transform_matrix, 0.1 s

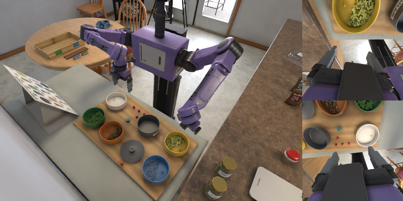R 424 6 222, 0 0 -100, 0 -100 0, 94. L 393 413 147, -42 -4 -91, -20 -97 14, 94. Base. Camera 930 533 878, -57 -38 -73, -57 82 2
right matrix: 1.000 0.000 0.000 0.424 0.000 -1.000 0.001 0.006 0.000 -0.001 -1.000 0.222; gripper: 0.094
left matrix: 0.885 -0.199 -0.421 0.393 -0.237 -0.971 -0.040 0.413 -0.400 0.135 -0.906 0.147; gripper: 0.094
base: 0.000 0.000 0.000

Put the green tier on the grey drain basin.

right matrix: 1.000 0.000 -0.001 0.424 0.000 -1.000 0.001 0.006 -0.001 -0.001 -1.000 0.222
left matrix: 0.940 -0.188 -0.284 0.419 -0.201 -0.980 -0.015 0.421 -0.275 0.072 -0.959 0.141
